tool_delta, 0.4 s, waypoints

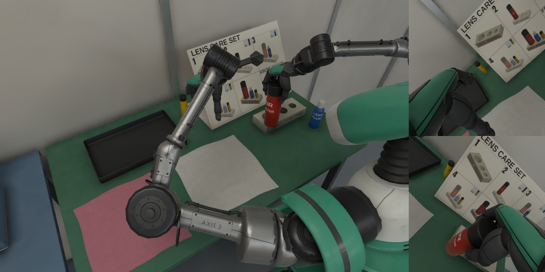R 214 533 704, -1 100 0, -59 0 81, 42, tips 15 16 124, 21 74 125, 4 73 125, -12 66 122, -27 68 109. L 0 486 605, 0 100 0, 40 0 -92, 96, tips 15 12 123, 21 -106 124, 4 -106 125, -13 -107 122, -28 -104 102. Base. Camera 707, -2 71 70, 100 3 0

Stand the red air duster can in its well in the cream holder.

R463543508500500508485t502525494i499484497m500491497r500500500l500500500 L500500500 B500500500
